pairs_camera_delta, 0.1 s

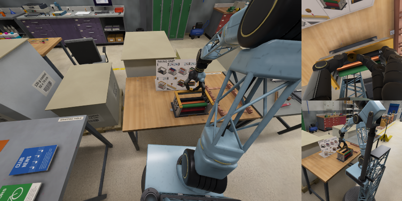R 338 -100 834, 2 62 79, 96 20 -18, 21, tips 0 -23 175, 30 95 176, 0 21 177, -30 95 176. Base. Head 3 52. Camera 769, 0 -62 -79

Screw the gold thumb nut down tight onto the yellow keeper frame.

position x=-1 y=-1 z=-1 rotation rx=+0.0 ry=+13.9 rz=+17.7 grip=-15 thumb thumb_x=+0 thumb_y=+29 thumb_z=-13 index index_x=+0 index_y=+0 index_z=+0 middle middle_x=+0 middle_y=-42 middle_z=-24 ring ring_x=+0 ring_y=+0 ring_z=+0 | base forward=+0 left=+0 turn_left=+0.0
